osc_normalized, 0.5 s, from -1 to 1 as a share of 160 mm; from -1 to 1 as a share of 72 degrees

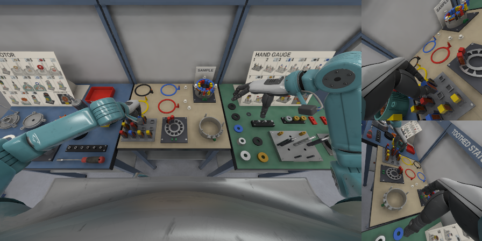R 388 -254 252, 0 0 -100, 71 71 0, 96, tips 15 -12 123, 21 106 124, 4 106 125. L 420 200 122, 0 0 -100, -100 3 0, 2, tips 15 -34 124, 16 -58 126, 7 -44 68. Base. Camera 109 0 613, 51 0 -86, 0 -100 0

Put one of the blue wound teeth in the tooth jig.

[0.000, 0.000, 0.000, 0.000, 0.000, 0.000, -1.00, 0.000, 0.000, 0.000, 0.000, 0.000, 0.000, 0.000, 0.000, 0.000, 0.274, -0.744, 0.250, 0.001, -0.002, -0.114, 1.00, 0.000, 0.000, 0.000, 0.000, 0.000, 0.000, 0.001, -0.001, -0.026, 0.000, 0.000, 0.000]
